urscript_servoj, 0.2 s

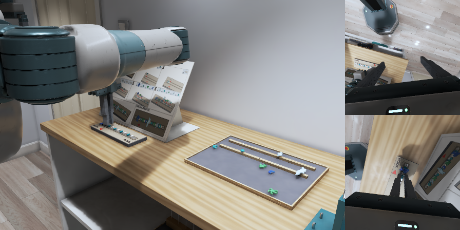R joints 88 13 -98 85 -92 82 -6, 630 8 40, 0 0 -100, 98 -20 0, 12. L joints 115 54 -90 115 -68 101 -116, 503 286 302, 0 0 -100, 0 100 0, 128. Torso joints 705. Base. Camera -302 -592 456, 88 32 -34, 34 -94 -1
servoj([1.5360, 0.2194, -1.7085, 1.4838, -1.5983, 1.4225, -0.0986]) # right
rq_move(231) # right
servoj([1.9995, 0.9373, -1.5761, 2.0127, -1.1936, 1.7652, -2.0298]) # left
rq_move(0) # left
set_torso([0.705])
set_base([0.000, 0.000, 0.0000])

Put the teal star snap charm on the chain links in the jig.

servoj([1.5317, 0.2179, -1.7106, 1.4814, -1.6018, 1.4190, -0.0991]) # right
rq_move(255) # right
